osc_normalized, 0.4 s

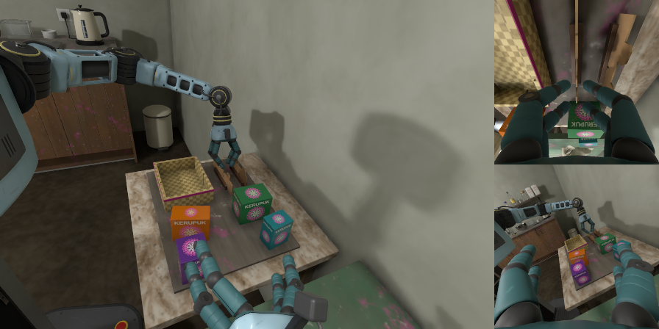R 503 -161 1055, -10 98 -16, 93 4 -36, 112, tips 19 -66 131, 19 66 131, -19 66 131, -19 -66 131. L 518 360 862, 10 -29 -95, 95 30 0, 17, tips 19 16 131, 19 -16 131, -19 -16 131, -19 16 131. Base. Camera 452 -352 1360, 16 80 -57, 99 -13 10

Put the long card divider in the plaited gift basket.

[0.000, 0.000, 0.000, 0.000, 0.000, 0.000, -1.00, 0.000, 0.000, 0.000, 0.000, 0.000, 0.000, 0.000, 0.000, 0.000, 0.000, 0.000, 0.000, 0.003, -0.002, -0.242, 0.000, 0.000, 0.000, 0.70, 0.000, 0.000, 0.000, 0.000, 0.000, 0.000, 0.000, 0.000, 0.000, 0.000, 0.000, 0.000, 0.000, 0.000, 0.000]
